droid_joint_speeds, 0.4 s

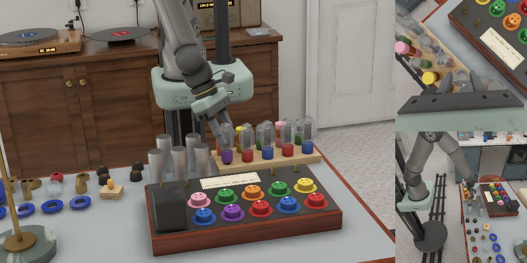R joints 33 33 34 128 16 10 -73, 494 45 99, 27 33 -91, 78 -63 0, 42. Torso joints 510. Base. Camera 1767 -186 675, -91 11 -39, 15 99 -7

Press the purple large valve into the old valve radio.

[-0.15, -0.13, -0.15, -0.46, -0.08, 0.54, 0.19, 0.71, -0.001, 0.000, 0.000, 0.000]
